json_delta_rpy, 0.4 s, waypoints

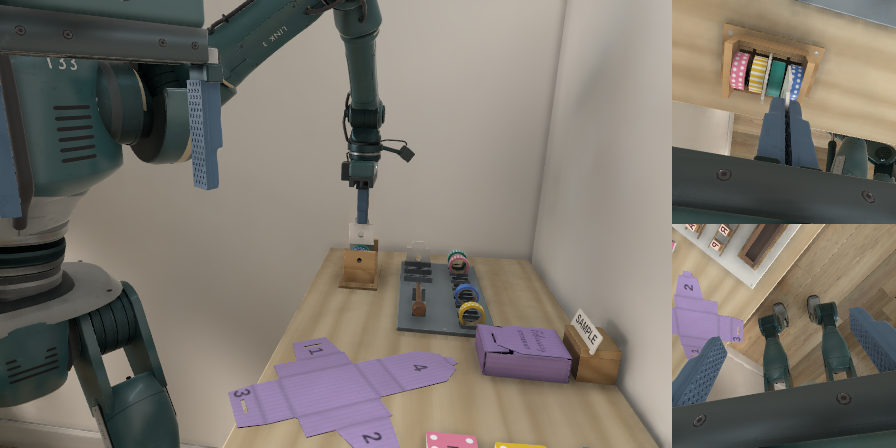R 443 -1 1131, 0 0 -100, 0 -100 0, 110. L 121 585 941, -1 0 -100, 60 -80 -1, 2. Base. Camera 748 -107 1186, -69 67 -27, 70 72 2

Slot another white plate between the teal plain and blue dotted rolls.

{"right": {"position": {"x": -0.1, "y": 0.0, "z": 0.1}}, "left": {"position": {"x": -3.3, "y": -1.8, "z": -18.9}, "rotation": {"roll": 2.4, "pitch": -3.6, "yaw": -0.3}, "grip": 0.00}, "base": {"forward": -0.1, "left": 0.0, "turn_left": 0.0}}
